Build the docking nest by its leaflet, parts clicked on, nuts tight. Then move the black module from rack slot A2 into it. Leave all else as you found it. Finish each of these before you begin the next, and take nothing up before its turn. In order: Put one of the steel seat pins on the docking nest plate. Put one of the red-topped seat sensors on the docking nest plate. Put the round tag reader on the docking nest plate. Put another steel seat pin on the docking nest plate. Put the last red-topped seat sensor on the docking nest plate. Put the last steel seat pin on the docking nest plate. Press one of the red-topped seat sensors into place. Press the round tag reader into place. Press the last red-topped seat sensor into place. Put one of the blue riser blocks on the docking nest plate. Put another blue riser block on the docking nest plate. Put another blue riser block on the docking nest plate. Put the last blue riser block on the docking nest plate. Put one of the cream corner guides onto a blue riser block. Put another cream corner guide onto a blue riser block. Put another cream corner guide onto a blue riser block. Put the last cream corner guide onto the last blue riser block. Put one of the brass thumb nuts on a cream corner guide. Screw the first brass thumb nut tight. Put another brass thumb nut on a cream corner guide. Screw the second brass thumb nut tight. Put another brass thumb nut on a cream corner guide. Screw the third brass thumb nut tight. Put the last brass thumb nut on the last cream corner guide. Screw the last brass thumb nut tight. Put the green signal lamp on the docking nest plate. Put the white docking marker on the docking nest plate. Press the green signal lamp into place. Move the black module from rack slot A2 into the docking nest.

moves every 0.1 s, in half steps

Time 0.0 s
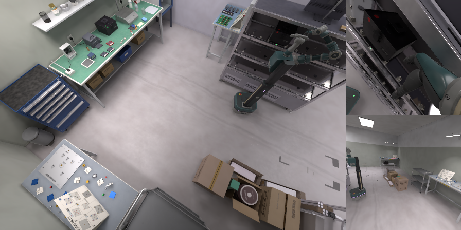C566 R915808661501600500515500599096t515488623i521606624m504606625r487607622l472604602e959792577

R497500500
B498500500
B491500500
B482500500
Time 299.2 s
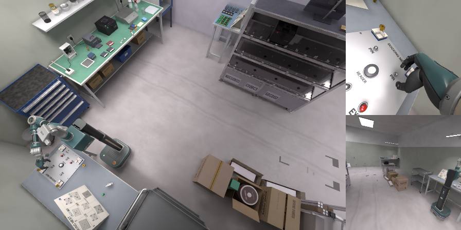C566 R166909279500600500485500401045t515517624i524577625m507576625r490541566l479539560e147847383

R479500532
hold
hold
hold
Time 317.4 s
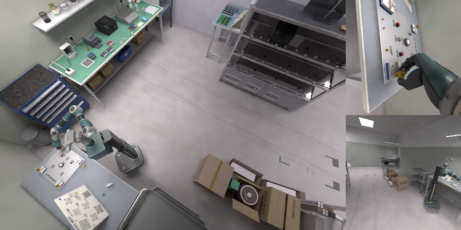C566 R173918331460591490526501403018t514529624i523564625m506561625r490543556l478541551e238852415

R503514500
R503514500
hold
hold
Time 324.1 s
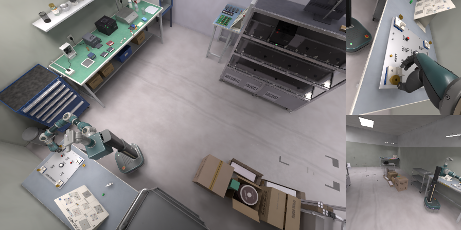C566 R174920325487599496561505421044t512518624i523576625m506577625r490541566l478540559e224857395

R510498522501496496500
R515498516503496497500t507498500
R518498510504496496500t506501500
R519500506504496496500t503503500i501499500
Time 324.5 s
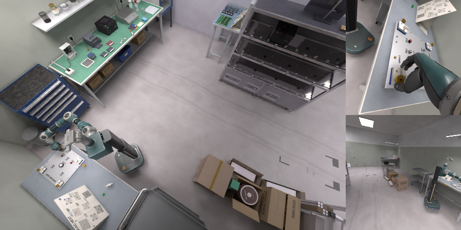C566 R177919329491600497563504423050t519511625i523576625m506577625r490541566l478540559e225857397

R519498503501496496500t501504500
R520498499501496496500t500505500
R519498493501496496500t498506499
R516498488503494497500t497506499
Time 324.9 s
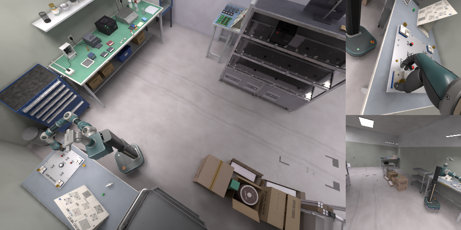C566 R180919329494600498565503424049t519512625i524576625m506577625r490541566l478540559e225857397

R515498484501494496500t496507499
R510498480501494496500t496508499
R504498477501496496500t494509499e487498478
R499496477500496497500t493508499
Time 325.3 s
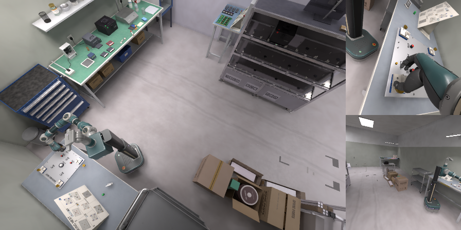C566 R182920327497600500568502426046t523516624i524576625m506577625r490541566l478540559e223857394

R493496478500494497500t490507499
R489496479500492497500t487507499
R483496482500492497500t485503500
R481498494t488497500
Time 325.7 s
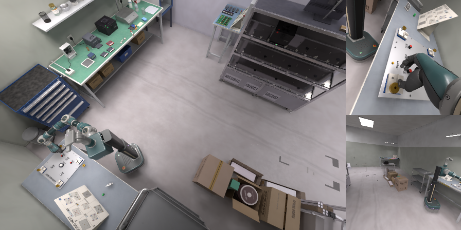C566 R179919323500600500571500429038t511524623i524576625m506577625r490541566l478540559e220858389

R483500501501498499500t497495501
R488498505t504494501
R490498508t506495501
R492498512
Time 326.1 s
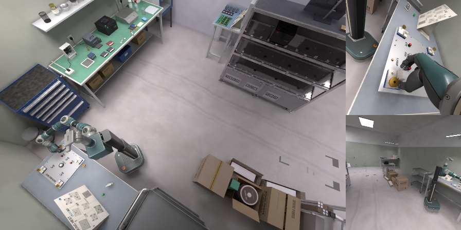C566 R176919324500600500571500429041t511521624i524576625m506577625r490541566l478540559e219858386

R494498516t505496500
R497498516t505495501
Rt506495501
Rt507496501
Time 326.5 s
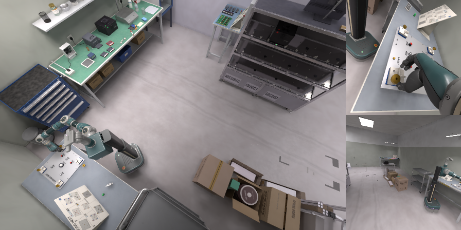C566 R175919326500600500571500430045t513516625i524576625m506577625r490541566l478540559e219858387

hold
Rt506499500
Rt506501500
hold
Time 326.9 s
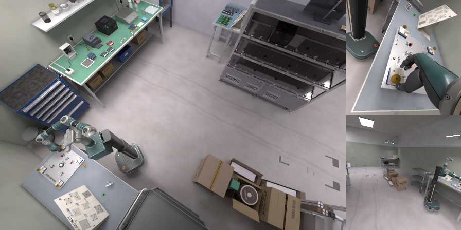C566 R175919326500600500571500430048t515514625i524576625m506577625r490541566l478540559e219858387

Rt505503500
Rt505503499
R507500501t505504499
R507500507
